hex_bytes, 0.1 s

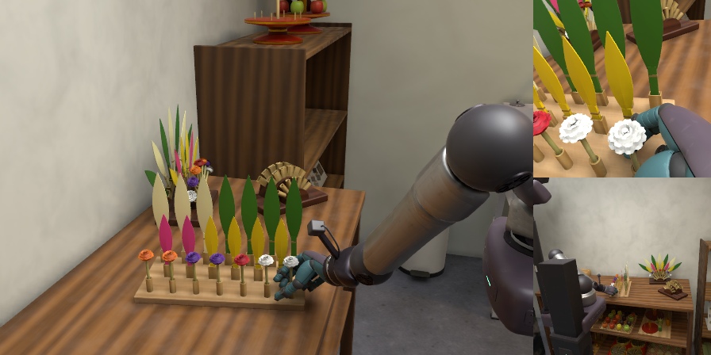R 26 579 904, -73 68 7, 9 0 100, 38, tips 15 20 125, 24 73 126, 6 73 125, -10 40 66, -21 39 60. Base. Camera 619, 0 35 94, 100 1 0

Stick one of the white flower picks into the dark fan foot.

7FF7FC7B5800800800998800800800800800800800800800800800800800800800800800800
